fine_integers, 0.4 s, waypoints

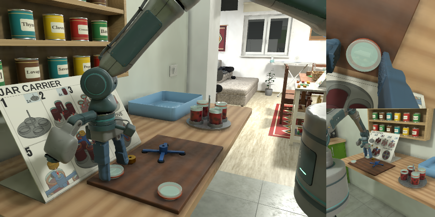R 669 188 28, 0 0 -100, 14 99 0, 67. Base. Camera 346 700 361, 29 -92 -25, -95 -30 0
66888,18848,2834,-2239,-31310,28,6703,0,0,0

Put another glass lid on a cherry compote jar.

66873,18851,2874,-2238,-31307,25,4503,1,12,1
